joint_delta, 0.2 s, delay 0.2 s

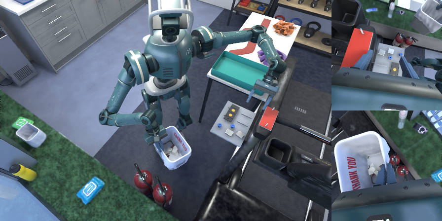R joints 21 48 -16 130 -136 99 35, 437 -271 1024, 47 4 -88, 8 -100 0, 5. L joints 101 74 -95 103 -63 62 -36, 490 275 1140, 31 -56 -76, -87 -49 0, 76. Torso joints 476. Base. Camera 807 -414 1990, -50 24 -83, 46 89 -2

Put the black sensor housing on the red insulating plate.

R500500501500501499500499 L463615491702433431572497 B500500500
